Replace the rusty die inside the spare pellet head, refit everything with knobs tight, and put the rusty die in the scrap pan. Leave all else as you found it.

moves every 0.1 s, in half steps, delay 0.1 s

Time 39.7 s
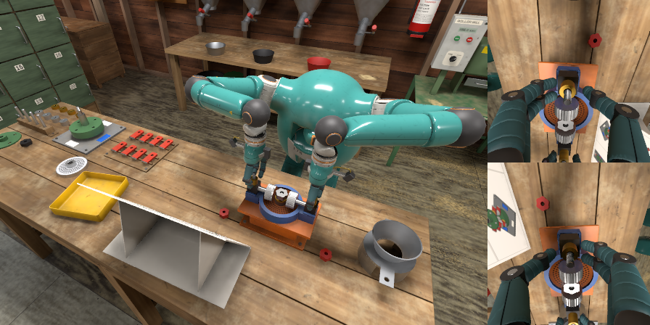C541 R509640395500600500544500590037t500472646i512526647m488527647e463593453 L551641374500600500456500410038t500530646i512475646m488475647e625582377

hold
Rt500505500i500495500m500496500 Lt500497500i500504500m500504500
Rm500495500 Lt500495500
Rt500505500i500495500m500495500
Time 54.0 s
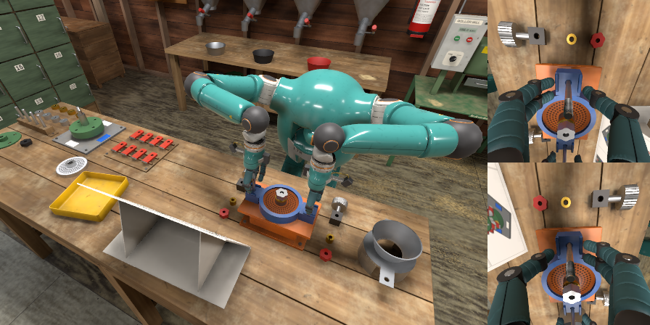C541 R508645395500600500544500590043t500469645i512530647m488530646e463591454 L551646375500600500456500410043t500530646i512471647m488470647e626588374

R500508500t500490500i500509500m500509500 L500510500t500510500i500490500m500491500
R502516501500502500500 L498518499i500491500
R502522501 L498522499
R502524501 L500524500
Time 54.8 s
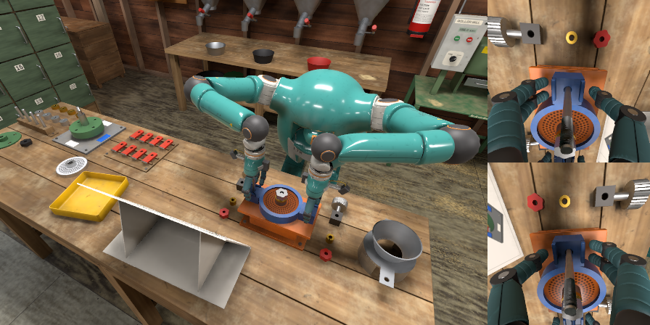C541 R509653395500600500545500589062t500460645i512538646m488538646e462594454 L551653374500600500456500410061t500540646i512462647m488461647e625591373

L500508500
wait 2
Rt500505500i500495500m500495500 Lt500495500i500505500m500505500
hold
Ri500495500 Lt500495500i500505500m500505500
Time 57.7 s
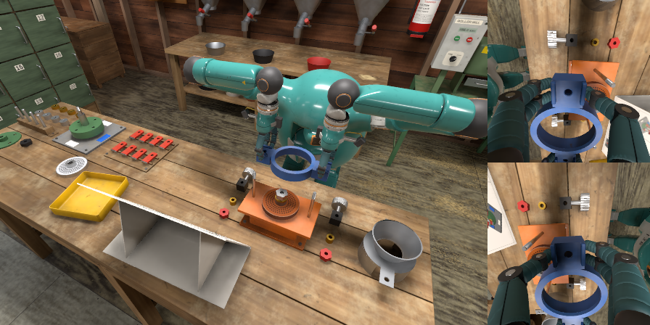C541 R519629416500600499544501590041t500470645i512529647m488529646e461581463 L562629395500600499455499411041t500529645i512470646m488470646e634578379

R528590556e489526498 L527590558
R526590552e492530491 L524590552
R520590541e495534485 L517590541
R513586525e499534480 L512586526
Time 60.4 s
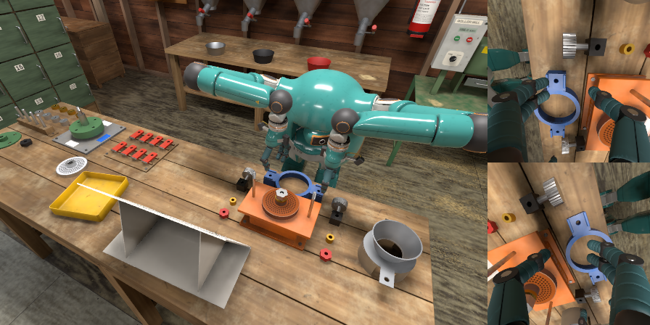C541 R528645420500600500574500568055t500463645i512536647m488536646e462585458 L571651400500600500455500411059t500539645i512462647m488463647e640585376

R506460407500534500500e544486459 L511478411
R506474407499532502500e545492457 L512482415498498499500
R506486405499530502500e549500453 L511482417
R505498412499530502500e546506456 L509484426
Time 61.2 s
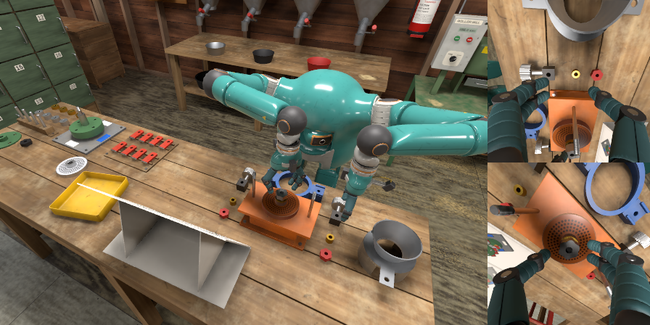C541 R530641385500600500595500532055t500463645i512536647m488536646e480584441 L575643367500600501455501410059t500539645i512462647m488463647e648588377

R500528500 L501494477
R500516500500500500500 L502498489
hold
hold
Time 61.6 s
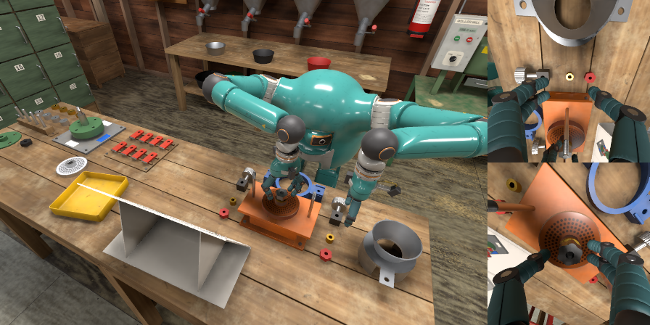C541 R530646385500600500595500532055t500463645i512536647m488536646e480587440 L575642363500600500455501411059t500539645i512462647m488463647e648588377

hold
Rt500505500i500495500m500495500
hold
Ri500495500m500495500
Rt500505500i500494500m500495500
Rt500505500i500494500m500495500
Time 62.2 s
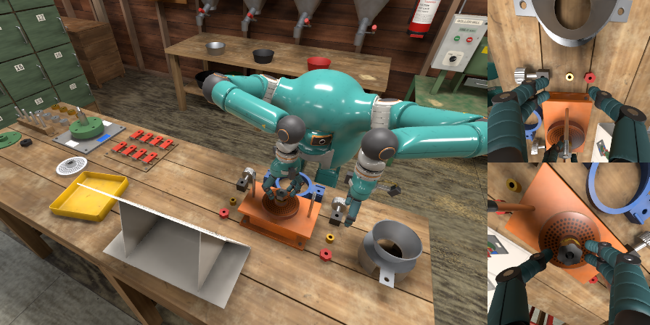C541 R530646385500600500595500532047t500468645i512532647m488532647e480587440 L575642363500600500455500410059t500539645i512462647m488463647e648588377

Ri500494500m500495500
Rt500505500i500494500m500495500
Rt500505500i500494500m500495500
Ri500494500m500495500
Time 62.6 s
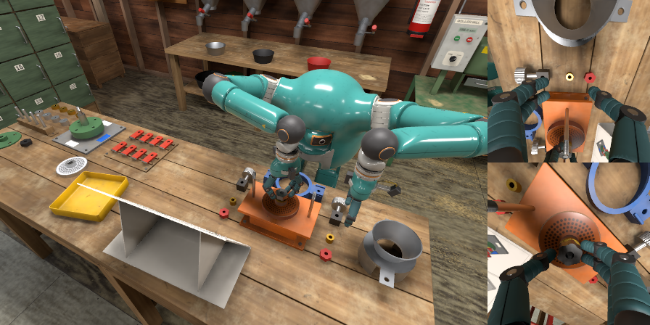C541 R530646385500600500595500532036t500473645i512525647m488526647e480587440 L575642363500600500455500410059t500539645i512462647m488463647e648588377

Rt500504500i500499499m500495500
Rt500499500m500495500
Rt500510497i500490497m500493498
Rt500521492i500482494m500485495
Rt500522491i500482494m500485494
R498500499500482500500t500521492i500482495m500484495
R498498499500450500500
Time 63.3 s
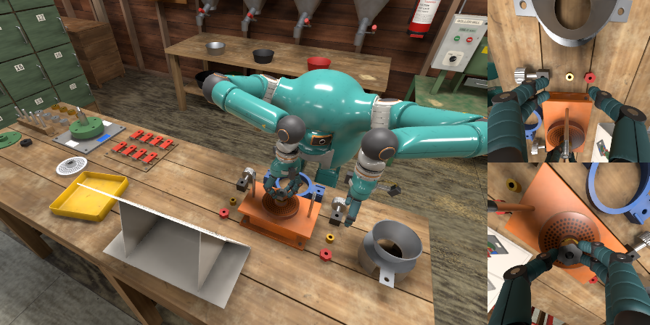C541 R530646385500600500595500532027t500477645i512521646m488522646e480587440 L575642363500600500455500410059t500539645i512462647m488463647e648588377

R498498499500428500500i500482494e496510499
R500498500500420500500m500484494
R500498500500418500500t500521491i500481493m500483493
R500498500501420498500t500520492i500482494m500484494e498506499
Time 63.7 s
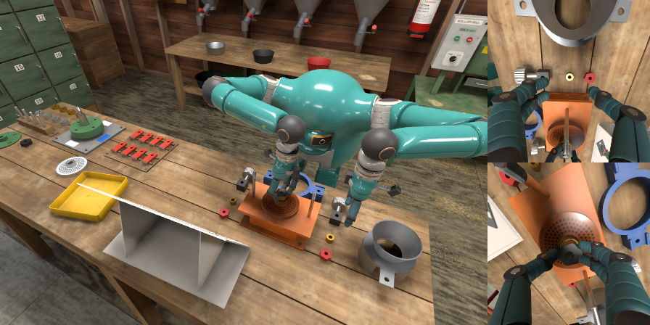C541 R530646385500600500569500572027t500478645i512522647m488522647e479589439 L575642363500600500455500410059t500539645i512462647m488463647e648588377

R500498500501420498500t500521491i500481493m500483494
R500498500500420500500
R500498500500438500500t500520492i500482494m500484494
R500498500500470500500t500521491m500483494
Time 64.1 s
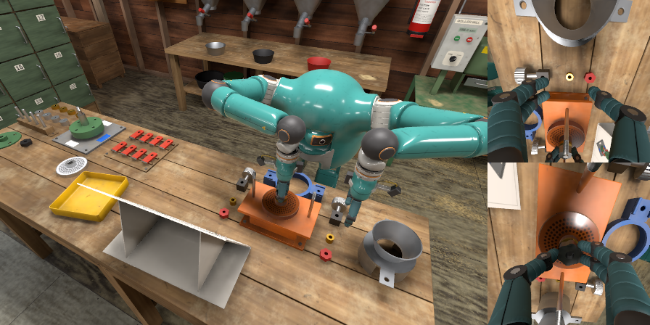C541 R530646385500600500515500599026t500478645i512521647m488521646e479592438 L575642363500600500455500410059t500539645i512462647m488463647e648588377

Rt500520492m500484494
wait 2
Rt500510497i500491498m500492498
Rt500500499i500499500m500499500
R498498499500502500500t500498500i500501500m500501500
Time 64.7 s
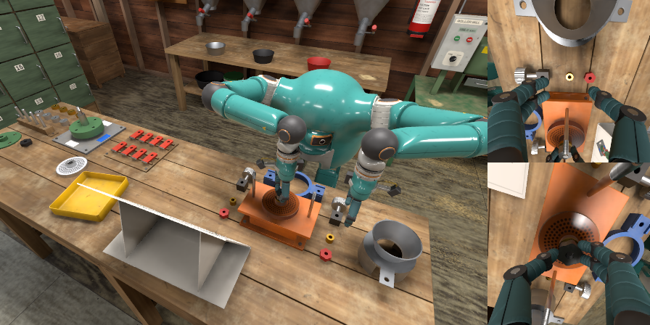C541 R530646385500600500502500600027t500477645i512522647m488522647e479593438 L575642363500600500455500410059t500539645i512462647m488463647e648588377

R500498500t500498500i500503500m500503500
R499498504500506500500t500497500i500504500m500503500
R501498508500514500500t500492500i500509499m500508499
R504500514500526500500t500482500i500516500m500515500e495488509
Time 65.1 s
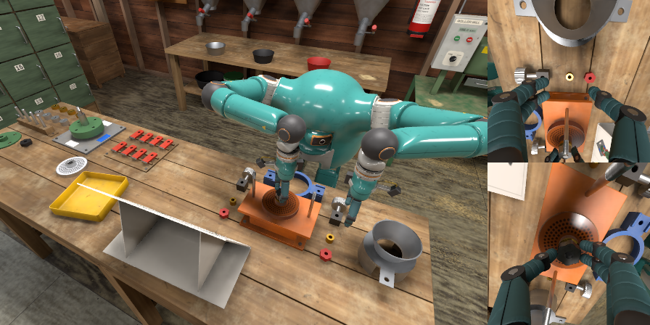C541 R530646385500600500506500600035t500473645i512525647m488525647e479592438 L575642363500600500455500410059t500539645i512462647m488463647e648588377

R506500518500536500500t500472499i500522500m500522500
R509500521500538500500t500472500i500526500m500526500
R510500519500538500500t500482500i500520500m500521500
R511500515500530500500i500512499
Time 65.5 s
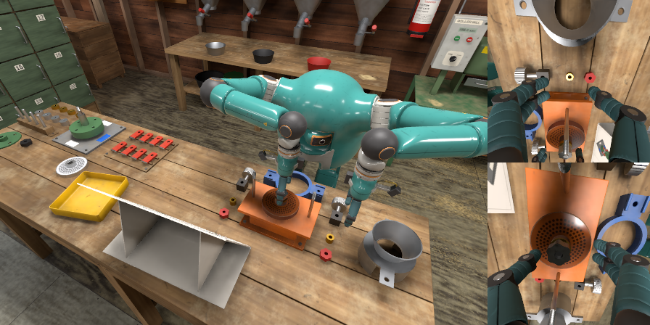C541 R531646389500600500532500595087t500445645i512550648m488549647e478590440 L575642363500600500455500410059t500539645i512462647m488463647e648588377

R511500515500520500500i500505499
R511500518500510500500
R513500522
R524500518
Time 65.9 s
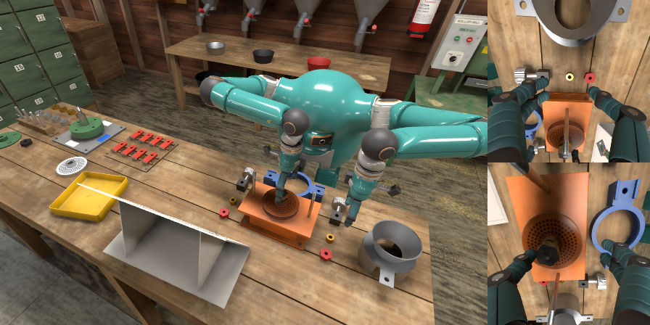C541 R534645393500600500544500590100t500440645i512558647m488558647e477589441 L575642363500600500455500410059t500539645i512462647m488463647e648588377

R535500514
R538498514t500507501e518490492
R531498519t500512502e515488495
R520498525t500514503
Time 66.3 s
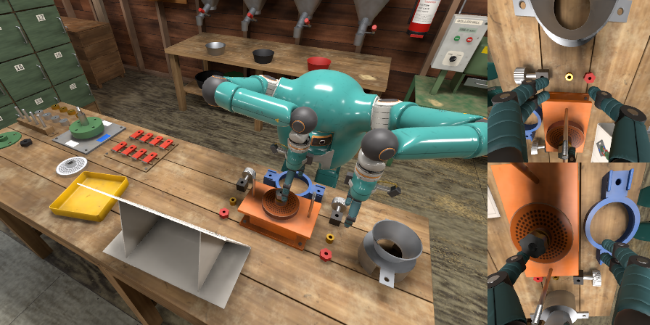C541 R540646395500600500544500590109t500431643i512558647m488558647e480588440 L575642363500600500455500410059t500539645i512462647m488463647e648588377

R508500528t500516503
R489500528t500514502
R478500523t500509501
R467502519
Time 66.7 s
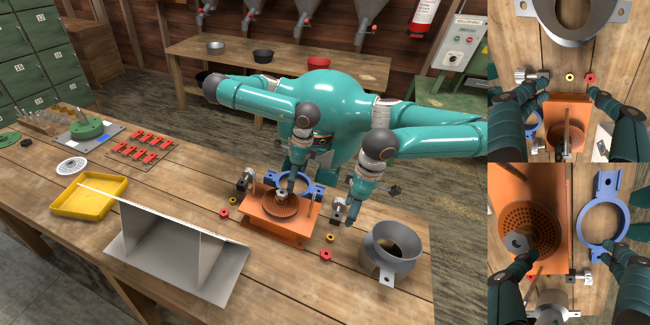C541 R542645400500600499542501591093t500447646i512558647m488558647e479587440 L575642363500600500455500410059t500539645i512462647m488463647e648588377

R464504511t500499500
R463504503t500495500 L498500499
R466502494t500492500
R471502485t500489499
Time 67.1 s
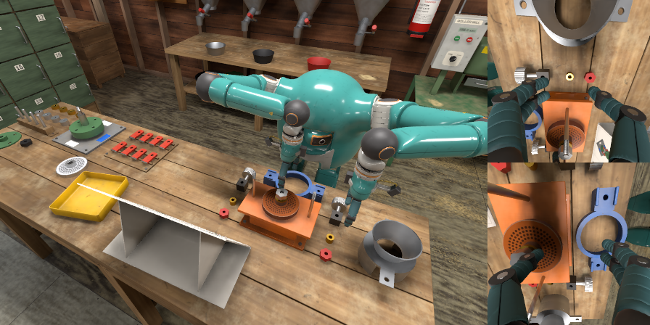C541 R535645403500600500544500590088t500452646i512558647m488558647e474587444 L575642363500600500455500410059t500539645i512462647m488463647e648588377

R479502479t500487499
R492502472t500485498
R505500470t500485498e516496487
R521498470t500487497
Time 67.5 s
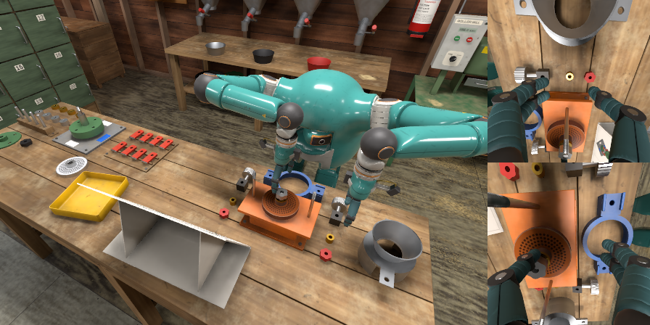C541 R531645399499600501545500589096t500445646i512558647m488558647e472589445 L574641363500600500455500411059t500539645i512462647m488463647e648588377

R534498476t500491498
R539498486t500498499
R538498496t500504501
R534498506t500508502
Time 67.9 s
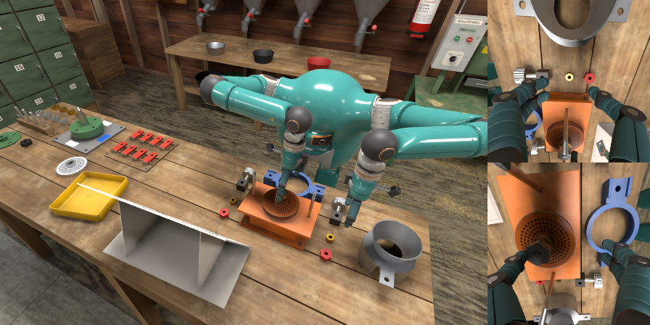C541 R537645395500600500545500589112t500429643i512558647m488558647e478588441 L575642363500600500455500410059t500539645i512462647m488463647e648588377

R528498514t500511503
R519498521t500514503
R507498525t500516503
R492500528t500517503
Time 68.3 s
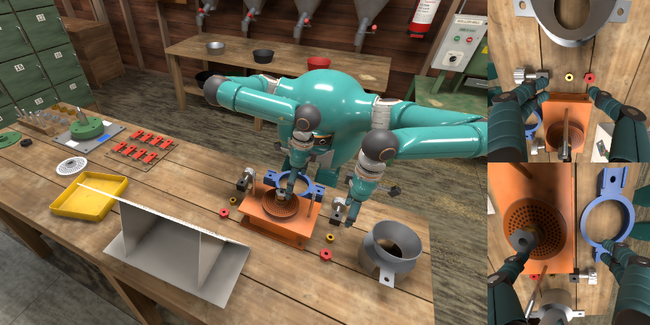C541 R543645397500600500543500590109t500432643i512558647m488558647e480588439 L575642363500600500455500410059t500539645i512462647m488463647e648588377

R478500526t500513502
R465502520t500508501e475492523
R460504513e472498523
R461504503t500496500e476502519
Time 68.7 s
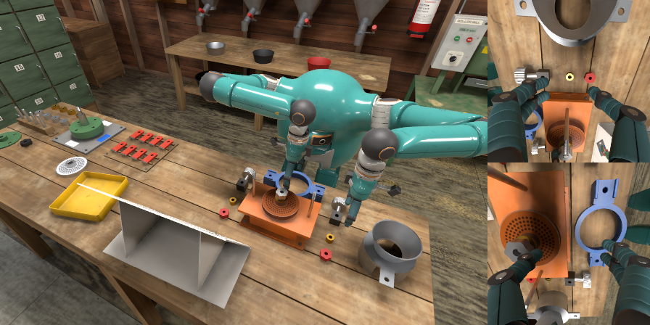C541 R540644402500600499543501590090t500450646i512558647m488558647e477586442 L575642363500600500455500410059t500539645i512462647m488463647e648588377

R466502494t500493500e480506514
R472502486t500490500e488506508
R481502479t500488499
R492500472t500486499
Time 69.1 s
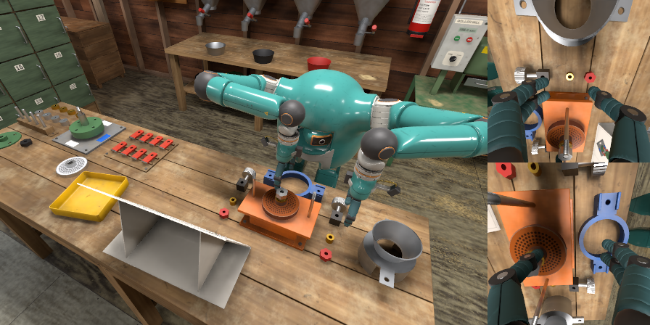C541 R532645402500600500544500590089t500451647i512558647m488558647e472587446 L575642363500600500455500411059t500539645i512462647m488463647e648589377

R505500470t500485498
R521500470t500485498
R534500476t500490498
R539498486
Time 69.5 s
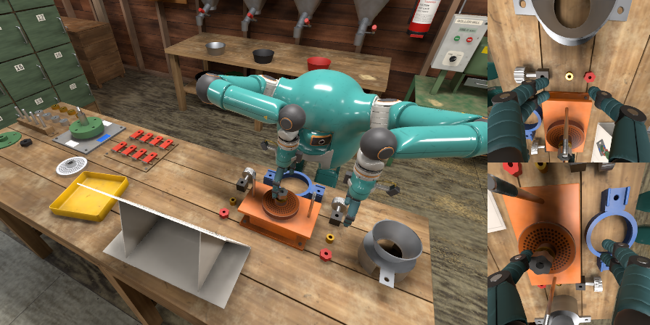C541 R532645397500600500546500589105t500436645i512558647m488558647e475588444 L574642363500600500455500410059t500539645i512462647m488463647e647588377

R538498496t500504500
R534498506t500508501
R528498514t500511502
R520498520t500513503
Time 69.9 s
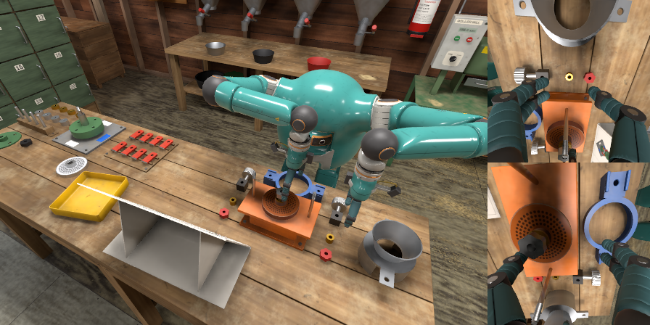C541 R540645395500600500545500590112t500429642i512558647m488558647e480588440 L575642363500600500455500410059t500539645i512462647m488463647e648588377

R509498526t500515503
R494500529t500516503e488488514
R479500527t500514502
R466502518
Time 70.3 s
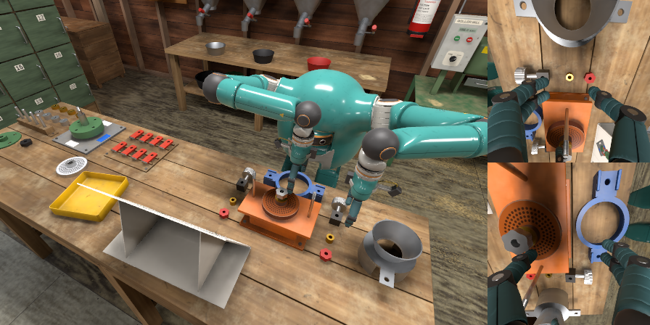C541 R542644400500600500543500591095t500446646i512558647m488558647e480586440 L575641363500600500455500410059t500539645i512462647m488463647e648588377

R464502508t500500501
R465502501t500496500
R466502494t500492500
R472502486t500489499
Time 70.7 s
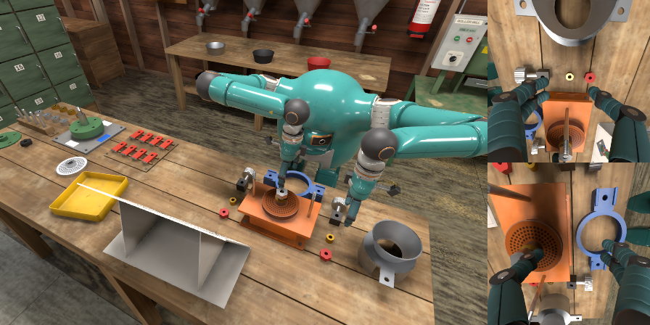C541 R535644403500600500544500590088t500452647i512558647m488558647e474586445 L575642363500600500455500410059t500539645i512462647m488463647e648588377

R481502479t500487499
R494502474t500487498
R508502472t500489498
R521500476t500494498
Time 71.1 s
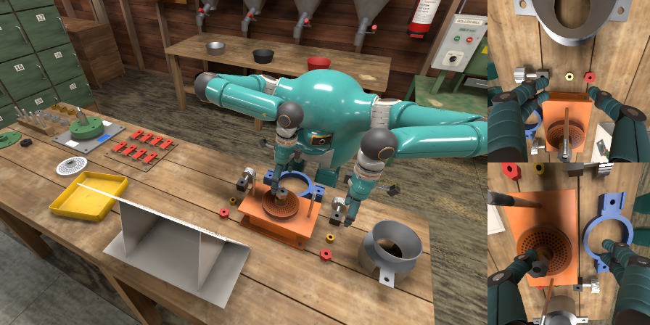C541 R531644399500600500545500589101t500439645i512558647m488558647e473588445 L575642363500600500455500410059t500539645i512462647m488463647e648588377

R527500481
R519500490t500503501
Rt500506502
Rt500509502
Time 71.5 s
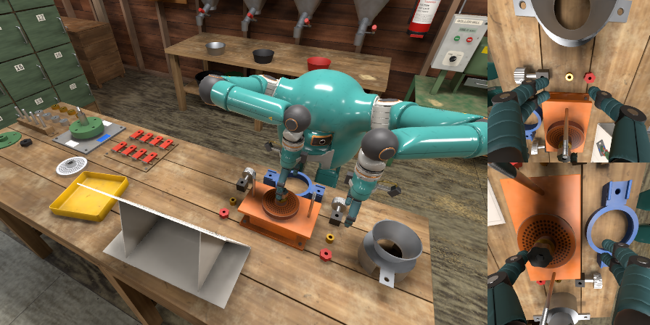C541 R535644395500600500545500589109t500432643i512558647m488558647e477588442 L575642363500600500455500410059t500539645i512462647m488463647e648588377

Rt500510502
Rt500512502
R502500501t500508502i500496500m500497499
R495498490t500506502i500488500m500489500
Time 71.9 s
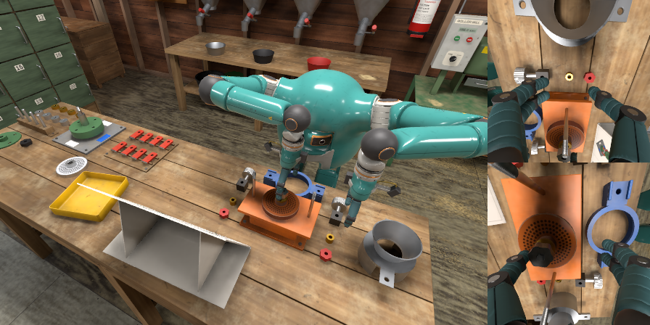C541 R535644395500600500545500590107t500434644i512558647m488558647e477588442 L575642363500600500455500410059t500539645i512462647m488463647e648588377

R490496478500504500500t500505502i500488500m500489500e505498497
R488496474500530500500t500502501i500488500m500488500e508494497
R488500477500554500500i500488500m500488500e507492498
R488504477500566500500i500488500m500488500e508494497
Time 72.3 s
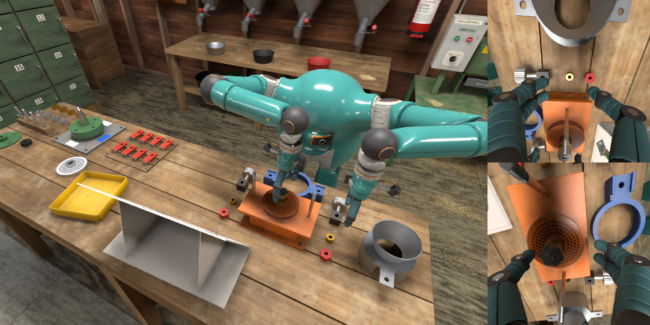C541 R532644390500600500558500582090t500438646i512545646m488545647e478588441 L575642363500600500455500410059t500539645i512462647m488463647e648588377

R490502478499570502500i500489500m500489500e506494500
R489504480499568502500t500514500i500495499m500495499e507494498
R490502481499560502500t500510500i500498500m500497500e507494498
R494502489500538500500t500516500i500498500m500498500e505498497
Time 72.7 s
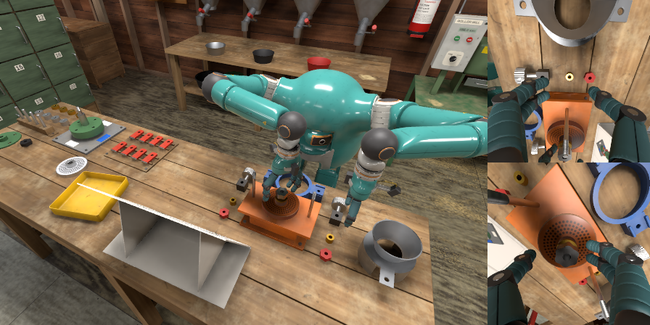C541 R530644386500600500591500542073t500444646i512534646m488534646e479586441 L575642363500600500455500410059t500539645i512462647m488463647e648588377

Rt500515499m500498500e500500500
Rt500514499
R500500500t500511500m500499500
R500500500500500500500t500507499i500494499m500493499
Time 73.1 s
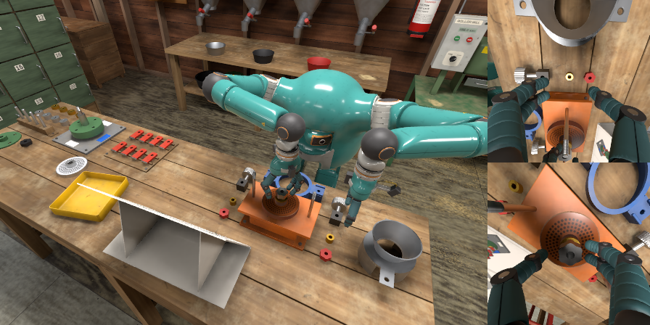C541 R530645385500600500595500532055t500461645i512532646m488533646e480586440 L575642363500600500455500410059t500539645i512462647m488463647e648588377

Rt500517497i500485497m500485497
Rt500505500i500497500m500497500
Rt500503501i500497501m500497501
Rt500502502i500504502m500504502
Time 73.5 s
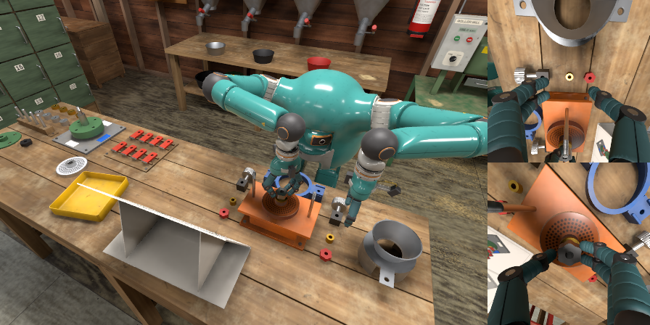C541 R530644385500600500595500532035t500472644i512525645m488525645e480586440 L575642363500600500455500410059t500539645i512462647m488463647e648588377

Rm500502501
Rt500505500
Rt500505500i500501500
Rt500505500
Rt500505500
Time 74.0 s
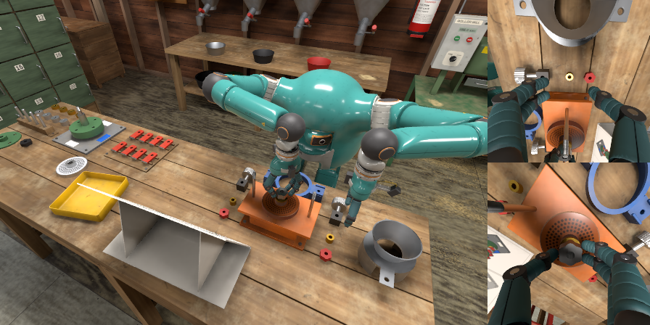C541 R529644385500600500595500532033t500477646i512528647m488527647e480586440 L575642363500600500455500410059t500539645i512462647m488463647e648588377

Rt500507498i500494499m500494499
Rt500516493i500486496m500486496
Rt500525488i500479493m500479493
R503500500t500527486i500478492m500478492
R503500500500496500500t500528486i500478492m500477492
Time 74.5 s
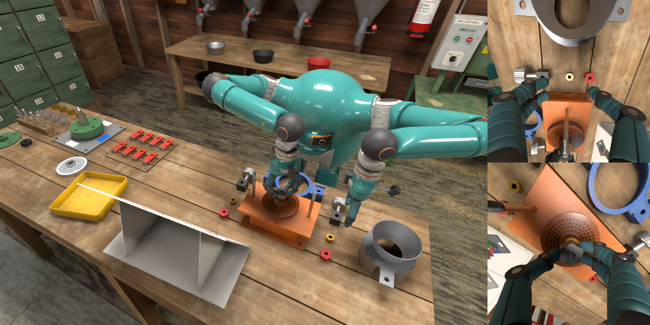C541 R529645385500600500595500532028t500479645i512524646m488525646e480586440 L575642363500600500455500410059t500539645i512462647m488463647e648588377

R503496500500470500500
R503494500500438500500t500527487e498506499
R503496500501422498500
R503496500501418498500
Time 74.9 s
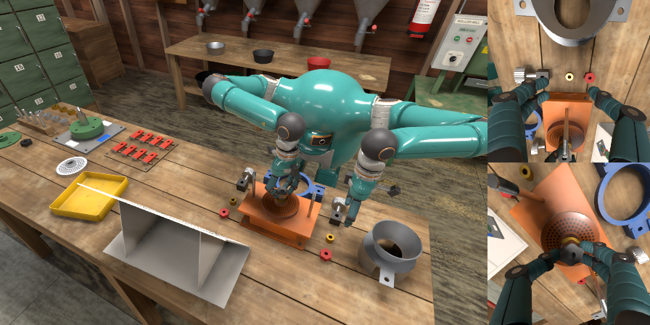C541 R529644385500600500580500560027t500480644i512524646m488524646e480587440 L575642363500600500455500410059t500539645i512462647m488463647e648588377

R503496500501420498500e497506500
R502498501500420500500
R502496501500420500500
R502498501501424498500
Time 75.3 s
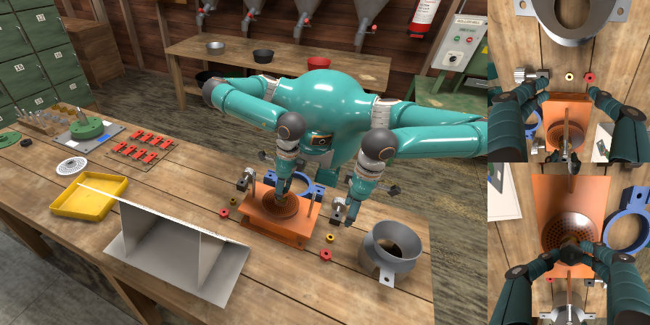C541 R530644384500600500531500595027t500480644i512524646m488524646e479589439 L575642363500600500455500410059t500539645i512462647m488463647e648588377

R502498501501452498500
hold
R500498503500498500500
hold
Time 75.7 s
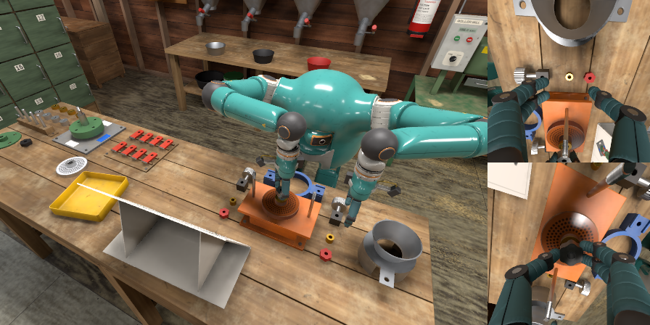C541 R530643384500600500502500600027t500480644i512524646m488524646e479592438 L575642363500600500455500410059t500539645i512462647m488463647e648588377

R500496503 Lt500497500i500503500m500503500
R500482503 Lt500494500i500505500m500505500
R500462503e507478504 Lt500498500i500502500m500502500
R496440502e508466509 Lt500492499i500506499m500506499
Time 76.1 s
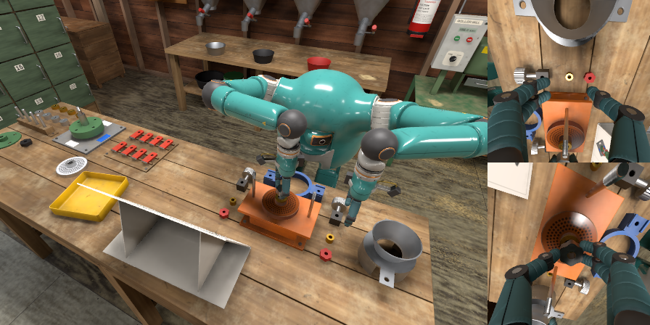C541 R530641385500600500502500600027t500480644i512524646m488524646e479591439 L575642363500600500455500410053t500536645i512465647m488465647e648588377

R486426504e507460514 Lt500500501i500501500m500501500
R457436513500508500500 Lt500501500
R425458525500518500500 Lm500498501
R405478534500522500500 Li500499500m500499500
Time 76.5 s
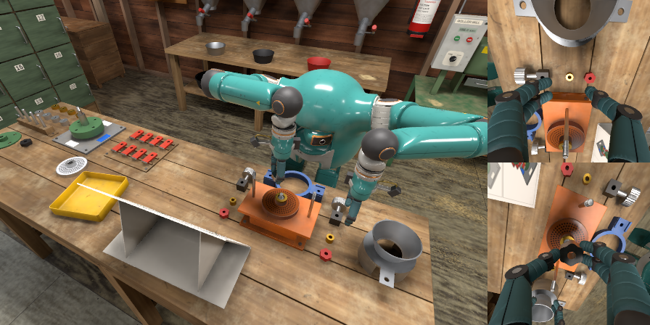C541 R523627387500600500506500600027t500480644i512524646m488524646e479584442 L575642363500600500455500410050t500534645i512467647m488467646e648588377

R398494536500522500500e438500560 Lm500499500
R399500534502520501500 L488500505
R398500536502520501500 L474500512
R398508536500522500500 L458500521
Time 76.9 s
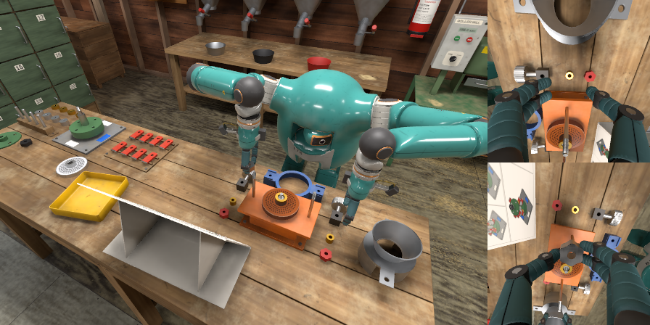C541 R504625394500600500521500598027t500480644i512524646m488524646e465584455 L574642364500600500455500410052t500536645i512466647m488466647e647588376

R398516536500526500500e455510564 L445500527
R406534532500526500500 L433500532
R416552530502522501500 L425500538
R432572523502514501500 L418502540
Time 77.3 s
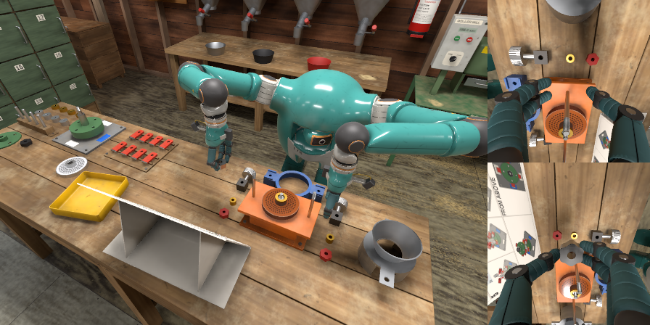C541 R482630401500600500539500592027t500480644i512524646m488524646e455588469 L562642369500600500455500410052t500536645i512466647m488466647e636587375

R450588518 L418504540e422490504
R468600512 L420504537
R485602508e485534514 L425504535
R496596502e490530505 L432506533
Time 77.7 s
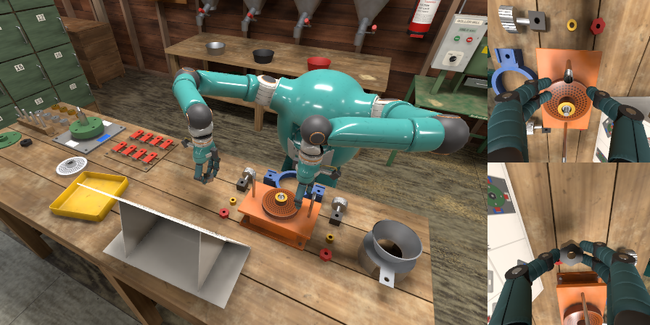C541 R470651406500600500544500590027t500480644i512524646m488524646e449596477 L542642379501600500456501410052t500536645i512466647m488466647e618586375

R500588500e493530499 L443510530
R500576500e495526496 L459520520
R500560500e496522499 L477528512
R502544501e498516496 L490528505
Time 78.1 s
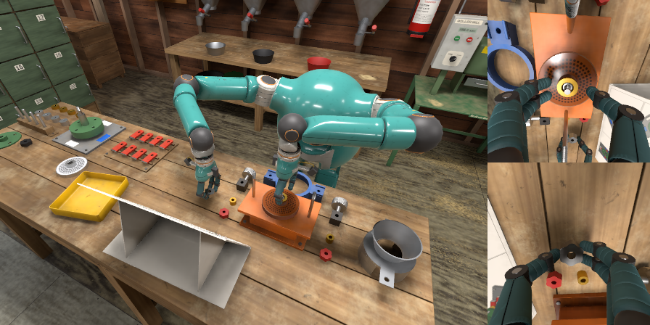C541 R469670406500600500544500590027t500480644i512524646m488524646e447602477 L531646384501600500455501410052t500536645i512466647m488466647e605587378

R500530500 L496522502
R500514500 L499512502
R500504500 L500504500
hold
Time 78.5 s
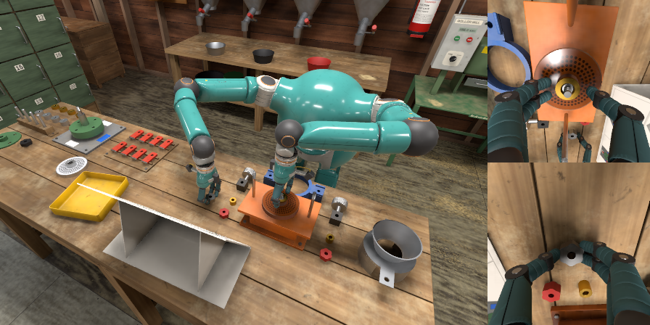C541 R469676406500600500544500590027t500480644i512524646m488524646e447605476 L530650385500600500455500410052t500536645i512466647m488466647e603589377

hold
Rt500521491i500482494m500481494 Lt500497500i500503500m500503500
Rt500508497i500493498m500493498 Lt500495500i500505500m500505500
Rt500499500i500501500m500501500
Rt500498500i500502500m500502500 Lt500496500i500505500m500505500
Rt500498500i500503500m500503500 Lt500496500i500505500m500505500
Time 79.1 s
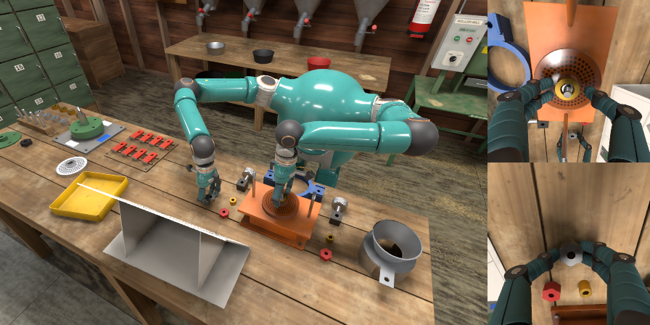C541 R469675406500600500544500590029t500478645i512525646m488525646e447605476 L530650385500600500455500410045t500532645i512470647m488470647e604589377

Rt500497500i500504500m500504500 Lt500496500i500505500m500505500
Rt500489500i500509500m500509500 Lt500496500i500505500m500505500
Ri500507500m500506500 Lt500496500i500505500m500505500
Ri500504500 Lt500496500i500501500m500505500
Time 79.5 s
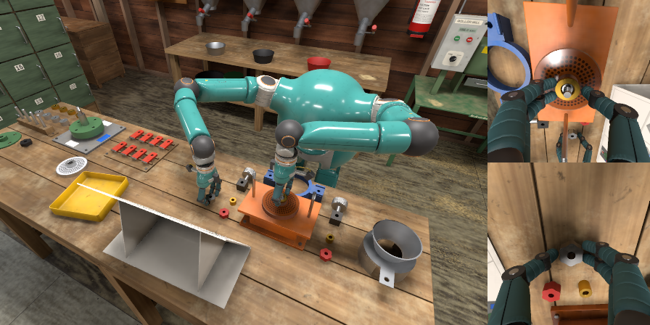C541 R469676406500600500544500590038t500474645i512529646m488529646e447605476 L530650385500600500455500410036t500527645i512475647m488475647e604589377

Lt500496501i500499500m500500499
Lt500498499i500503499m500503499
Lt500494498i500507498m500506498
Rt500500501 Li500509498m500508499
